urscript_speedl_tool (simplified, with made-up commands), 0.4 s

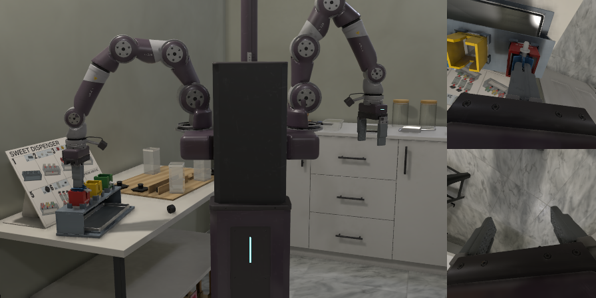R 500 293 1688, 0 100 0, -37 0 93, 94. L -491 424 1639, -1 100 0, -17 0 -98, 2. Base. Camera 592, 0 19 98, 100 1 0

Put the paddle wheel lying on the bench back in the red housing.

right: speedl(in_tool([0.001, 0.000, 0.000, 0.00, 0.00, 0.00]), a=5)
right: rq_move(0)
left: speedl(in_tool([0.001, 0.000, 0.056, 0.00, 0.00, 0.00]), a=5)
left: rq_move(255)
set_base([0.000, 0.000, 0.000])
